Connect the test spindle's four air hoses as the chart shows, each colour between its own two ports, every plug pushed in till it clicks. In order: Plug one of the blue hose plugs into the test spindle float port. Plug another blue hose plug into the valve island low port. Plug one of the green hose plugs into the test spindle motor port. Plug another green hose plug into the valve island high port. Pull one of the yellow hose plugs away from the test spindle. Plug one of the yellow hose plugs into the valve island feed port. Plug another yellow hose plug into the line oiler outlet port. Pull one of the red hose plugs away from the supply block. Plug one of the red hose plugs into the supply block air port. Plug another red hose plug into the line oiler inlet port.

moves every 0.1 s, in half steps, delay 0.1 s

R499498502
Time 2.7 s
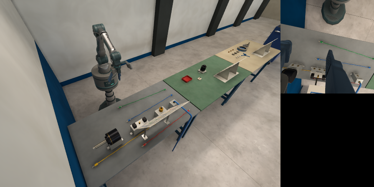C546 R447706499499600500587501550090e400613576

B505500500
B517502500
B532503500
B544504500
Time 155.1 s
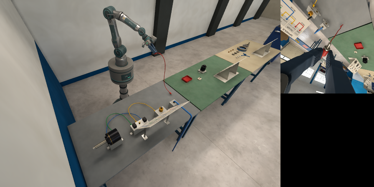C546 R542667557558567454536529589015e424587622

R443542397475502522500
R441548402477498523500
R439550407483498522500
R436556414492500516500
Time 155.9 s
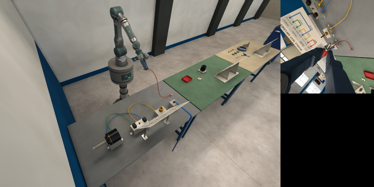C546 R518692521544572446529546584015e441585614

R428580447519518498500
R428584456518512499500
R427586461516502503500
R429588468514490508500
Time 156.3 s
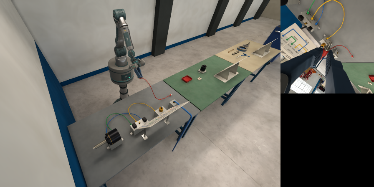C546 R501713509540579454537532587015e450588594

R428592473512482512500
R428592473512476512500
R431590474512476512500
R429590476513476511500
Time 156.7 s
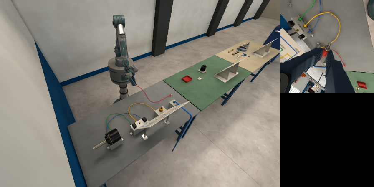C546 R486733502540586469519525595015e450596571

R429590479514476507500
R428590479514474505500
R428590478511474505500
R426588479510476503500
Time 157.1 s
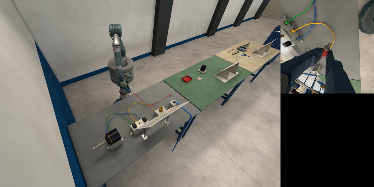C546 R471753497541590487499515599015e442609548

R424586483510478504500
R423584487509478504500
R423584487509478504500
R427588488507480504500
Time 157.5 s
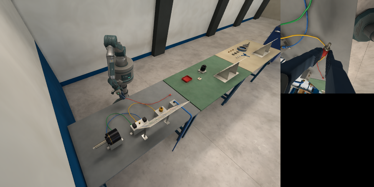C546 R454773493541591501481507598015e431627533

R434590492508482502500
R453580496508480502500
R471564499507478504500
R485548501503486503500
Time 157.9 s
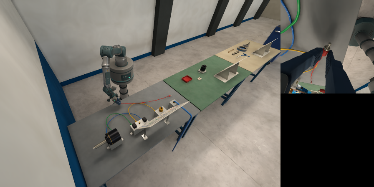C546 R442791492539591514465501594015e424645523

R493536502
R497522503499500502500
R499512502
R500504500
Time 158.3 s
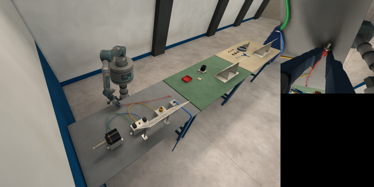C546 R441797492538591515463500593015e423651521

hold
hold
hold
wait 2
R504498506
